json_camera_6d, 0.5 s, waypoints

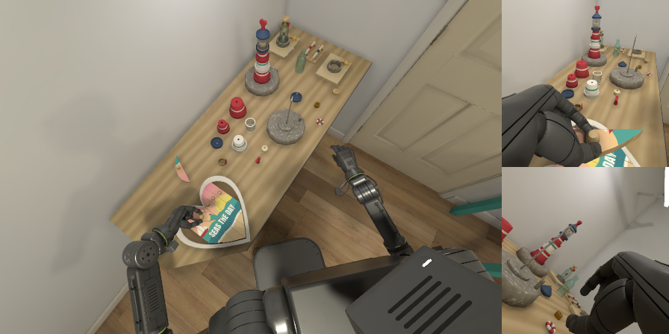R 328 -60 898, -13 -40 91, -33 -85 -42, 16, tips 13 20 104, 13 59 105, 6 37 62, -8 34 55, -18 33 50. L -166 161 731, 68 18 72, 12 93 -35, 5, tips 12 -26 104, 13 -51 105, 6 -37 57, -8 -35 51, -18 -34 46. Base. Camera 1792, -3 -35 -94
{"right": {"position": [0.328, -0.060, 0.898], "rotation": [-0.936, 0.352, 0.018, -0.327, -0.847, -0.420], "gripper": 0.016, "thumb": [0.013, 0.020, 0.104], "index": [0.013, 0.059, 0.105], "middle": [0.006, 0.037, 0.062], "ring": [-0.008, 0.034, 0.055], "little": [-0.018, 0.033, 0.050]}, "left": {"position": [-0.166, 0.161, 0.731], "rotation": [0.726, -0.323, -0.607, 0.123, 0.930, -0.347], "gripper": 0.005, "thumb": [0.012, -0.026, 0.104], "index": [0.013, -0.051, 0.105], "middle": [0.006, -0.037, 0.057], "ring": [-0.008, -0.035, 0.051], "little": [-0.018, -0.034, 0.046]}, "base": [0.000, 0.000, 0.000]}

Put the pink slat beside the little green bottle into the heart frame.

{"right": {"position": [0.328, -0.060, 0.898], "rotation": [-0.936, 0.352, 0.018, -0.327, -0.847, -0.420], "gripper": 0.016, "thumb": [0.013, 0.019, 0.104], "index": [0.014, 0.058, 0.105], "middle": [0.006, 0.037, 0.063], "ring": [-0.008, 0.034, 0.055], "little": [-0.018, 0.033, 0.051]}, "left": {"position": [-0.217, 0.235, 0.819], "rotation": [0.723, -0.110, -0.682, -0.179, 0.924, -0.339], "gripper": 0.000, "thumb": [0.013, -0.032, 0.103], "index": [0.014, -0.044, 0.103], "middle": [0.006, -0.037, 0.056], "ring": [-0.008, -0.035, 0.051], "little": [-0.018, -0.034, 0.045]}, "base": [0.000, 0.000, 0.000]}
